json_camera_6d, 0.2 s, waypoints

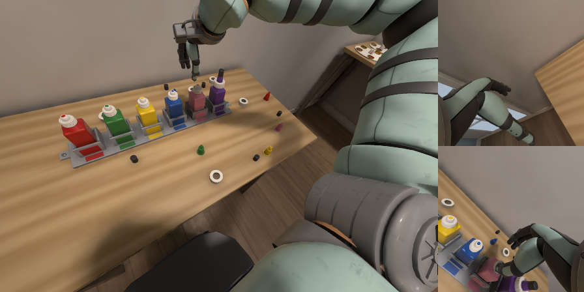R -77 -197 393, -18 54 82, -51 -76 40, 41, tips 13 13 105, 18 67 105, 3 66 106. L -501 58 7, -17 54 82, 75 61 -24, 81, tips 13 10 103, 18 -89 104, 3 -90 105. Base. Camera 407, 17 -54 -83
{"right": {"position": [-0.077, -0.197, 0.393], "rotation": [-0.842, 0.350, -0.412, -0.511, -0.763, 0.396], "gripper": 0.041, "thumb": [0.013, 0.013, 0.105], "index": [0.018, 0.067, 0.105], "middle": [0.003, 0.066, 0.106]}, "left": {"position": [-0.501, 0.058, 0.007], "rotation": [0.633, -0.579, 0.513, 0.755, 0.610, -0.242], "gripper": 0.081, "thumb": [0.013, 0.010, 0.103], "index": [0.018, -0.089, 0.104], "middle": [0.003, -0.090, 0.105]}, "base": [0.000, 0.000, 0.000]}

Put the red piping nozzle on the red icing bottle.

{"right": {"position": [0.014, -0.231, 0.427], "rotation": [-0.871, 0.303, -0.387, -0.459, -0.783, 0.421], "gripper": 0.034, "thumb": [0.013, 0.015, 0.105], "index": [0.018, 0.063, 0.105], "middle": [0.003, 0.062, 0.105]}, "left": {"position": [-0.500, 0.057, 0.008], "rotation": [0.637, -0.577, 0.511, 0.752, 0.612, -0.245], "gripper": 0.081, "thumb": [0.013, 0.010, 0.103], "index": [0.018, -0.089, 0.104], "middle": [0.003, -0.090, 0.105]}, "base": [0.000, 0.000, 0.000]}
